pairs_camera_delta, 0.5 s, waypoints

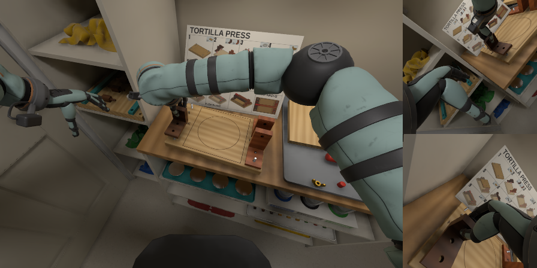R -76 -77 542, 0 61 80, 33 -75 57, 14, tips 12 27 104, 17 53 105, 3 54 105. L -294 -38 427, 0 61 79, -43 72 -55, 81, tips 13 10 103, 18 -89 104, 3 -90 105. Base. Camera 498, 0 -61 -80

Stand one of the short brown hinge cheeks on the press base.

R: position x=-1 y=+3 z=+5 rotation rx=-0.1 ry=+0.7 rz=+0.1 grip=-14 thumb thumb_x=+2 thumb_y=+23 thumb_z=-9 index index_x=+0 index_y=-16 index_z=-6 middle middle_x=+0 middle_y=-9 middle_z=-4 | L: position x=+0 y=+0 z=+0 | base forward=+0 left=+0 turn_left=+0.0
